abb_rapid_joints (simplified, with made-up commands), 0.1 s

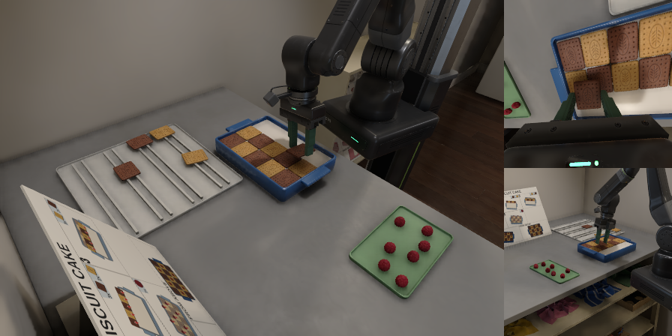R joints -20 31 107 15 40 3, 429 109 932, -1 17 -98, 11 -98 -17, 47. Torso joints 487. Base. Camera 885 628 1419, -40 -66 -64, -87 49 4
MoveAbsJ [-20.2,30.8,106.8,14.9,40.2,2.9], v10, fine, tool0;
g_MoveTo 47.2;
Set_torso [487.4];
Set_base [0.0,0.0,0.0];

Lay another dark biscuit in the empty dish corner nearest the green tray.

MoveAbsJ [-23.5,29.0,111.8,17.8,37.9,-2.1], v400, fine, tool0;
g_MoveTo 44.4;
Set_base [0.1,0.0,0.0];
